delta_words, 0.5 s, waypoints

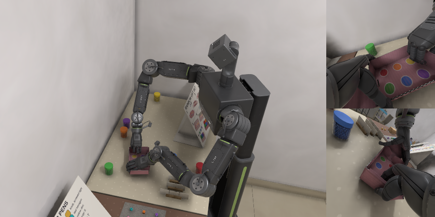R -62 1312 1359, 0 100 2, 6 2 -100, 1, tips 12 30 103, 18 44 102, 6 44 101, -9 41 55, -18 35 43. L -44 1293 1229, -3 94 34, 99 -2 15, 81, tips 12 31 89, 18 -111 89, 3 -111 91, -11 -111 88, -26 -105 70. Base. Camera 1335, 4 59 81, 100 -6 0

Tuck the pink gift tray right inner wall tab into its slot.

R down 11 near 1 tipaway 3 close 1t500512496i502506502m499505502r500498496l500500500 L right 1 down 2 tipright 1t499499501i498506505m501500500r500501500l500500500 B501500500
